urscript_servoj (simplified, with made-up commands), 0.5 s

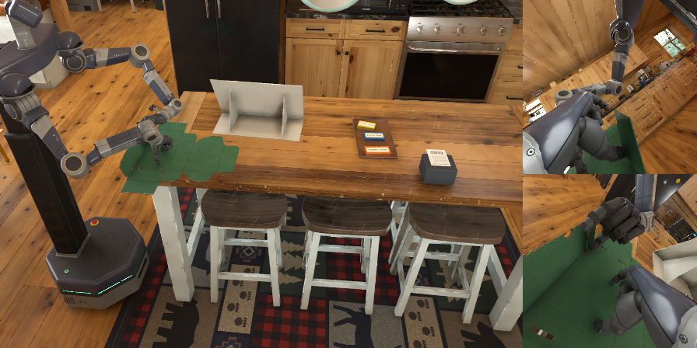R joints 25 53 -65 71 78 -76 -57, 505 -28 16, 0 1 -100, 0 100 1, 48, tips 17 3 124, 15 90 125, 6 43 72, -10 40 64, -21 40 58. L joints 33 77 -130 62 13 82 48, 405 39 63, -28 -74 -62, 22 58 -79, 52, tips 14 -1 124, 15 -93 125, 6 -44 74, -10 -41 66, -22 -39 60. Torso joints 656. Base. Camera 1146 -1553 1170, -10 78 -62, 99 11 -2
right: servoj([0.4332, 0.9275, -1.1324, 1.2439, 1.3559, -1.3196, -0.9895])
right: rq_move(126)
right: set_thumb([0.017, 0.003, 0.124])
right: set_index([0.015, 0.090, 0.125])
right: set_middle([0.006, 0.043, 0.072])
right: set_ring([-0.010, 0.040, 0.064])
right: set_little([-0.021, 0.040, 0.058])
left: servoj([0.5748, 1.3390, -2.2639, 1.0774, 0.2262, 1.4234, 0.8444])
left: rq_move(117)
left: set_thumb([0.014, -0.001, 0.124])
left: set_index([0.015, -0.093, 0.125])
left: set_middle([0.006, -0.044, 0.074])
left: set_ring([-0.010, -0.041, 0.066])
left: set_little([-0.022, -0.039, 0.060])
set_torso([0.656])
set_base([0.000, 0.000, 0.0000])

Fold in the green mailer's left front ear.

right: servoj([0.4291, 0.9103, -1.1444, 1.2151, 1.3427, -1.3045, -1.0116])
right: rq_move(128)
right: set_thumb([0.015, 0.005, 0.124])
right: set_index([0.015, 0.090, 0.126])
right: set_ring([-0.010, 0.041, 0.064])
right: set_little([-0.021, 0.039, 0.058])
left: servoj([0.8311, 1.4269, -2.2653, 1.2756, 0.2995, 1.1806, 0.8393])
left: rq_move(118)
left: set_thumb([0.015, -0.002, 0.124])
left: set_little([-0.021, -0.039, 0.060])
set_torso([0.654])
set_base([0.000, 0.000, 0.0001])
